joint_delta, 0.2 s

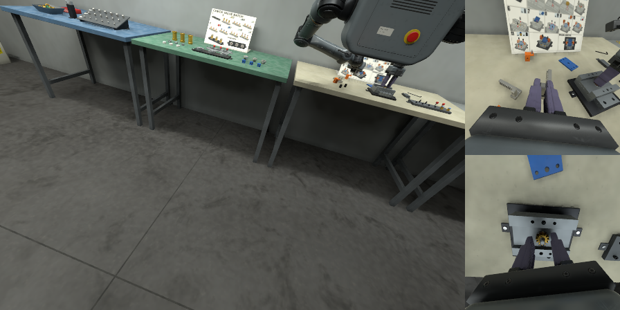R joints 100 43 -123 76 -66 13 -69, 560 -375 916, 0 -1 -100, 23 -97 1, 34. L joints 61 14 -96 97 10 -60 -106, 555 -139 966, 81 -40 -42, -44 -90 0, 12. Torso joints 438. Base. Camera -1075 378 1232, 77 11 -63, 26 -95 16

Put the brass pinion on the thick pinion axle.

L493462467435528532503488 B500500500
